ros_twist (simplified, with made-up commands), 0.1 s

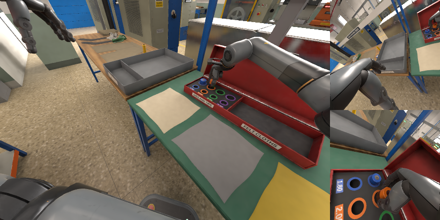R 741 -107 72, -1 1 -100, 100 10 -1, 27, tips 17 24 123, 25 66 124, 6 69 125, -14 42 57. L 413 444 322, 0 0 -100, -100 0 0, 96, tips 17 13 122, 29 -106 123, 6 -107 125, -18 -107 121. Base. Head 14 46. Camera 129 20 417, 68 17 -72, 25 -97 0

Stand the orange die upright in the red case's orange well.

right_twist: {linear: {x: -0.002, y: -0.001, z: -0.026}, angular: {x: 0.00, y: 0.00, z: 0.00}}
right_gripper: {position: 0.012}
right_thumb: {thumb_x: 0.000, thumb_y: 0.000, thumb_z: 0.000}
right_index: {index_x: 0.000, index_y: 0.000, index_z: 0.000}
right_middle: {middle_x: 0.000, middle_y: 0.000, middle_z: 0.000}
right_ring: {ring_x: 0.000, ring_y: 0.000, ring_z: 0.000}
left_twist: {linear: {x: 0.000, y: 0.000, z: 0.000}, angular: {x: 0.00, y: 0.00, z: 0.00}}
left_gripper: {position: 0.096}
left_thumb: {thumb_x: 0.000, thumb_y: 0.000, thumb_z: 0.000}
left_index: {index_x: 0.000, index_y: 0.000, index_z: 0.000}
left_middle: {middle_x: 0.000, middle_y: 0.000, middle_z: 0.000}
left_ring: {ring_x: 0.000, ring_y: 0.000, ring_z: 0.000}
cmd_vel: {linear: {x: 0.000, y: 0.000}, angular: {z: 0.00}}
head: {pan: 0.00, tilt: 0.00}
